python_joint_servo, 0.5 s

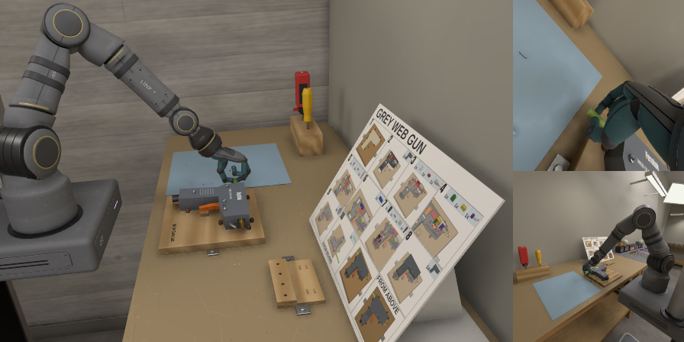R joints -65 32 -41 122 19 -1 14, 473 175 26, 4 0 -100, 100 3 4, 2, tips 15 28 91, 15 47 92, 5 38 53. Torso joints 579. Base. Camera 455 -858 535, 6 91 -42, 99 -10 -6
arm.servo_j([-1.139, 0.551, -0.714, 2.124, 0.332, -0.014, 0.251])
arm.gripper.move(0.002)
arm.move_thumb(0.015, 0.028, 0.091)
arm.move_index(0.015, 0.047, 0.092)
arm.move_middle(0.005, 0.038, 0.053)
torso.move(0.579)
base.move(0.000, 0.000, 0.000)

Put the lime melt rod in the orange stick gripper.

arm.servo_j([-0.994, 0.487, -0.631, 2.168, 0.271, -0.049, 0.206])
arm.gripper.move(0.000)
arm.move_thumb(0.015, 0.033, 0.089)
arm.move_index(0.016, 0.042, 0.090)
